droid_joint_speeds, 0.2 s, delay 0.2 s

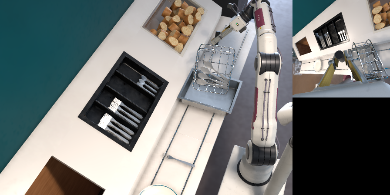R joints 70 34 52 -134 -101 119, 390 -444 454, 61 37 -70, 10 -91 -40, 20. Camera 89 902 1643, 31 -56 -77, -91 -41 -6

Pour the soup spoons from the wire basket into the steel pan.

[-0.04, -0.33, 0.65, -0.11, 0.44, -0.71, 1.00]
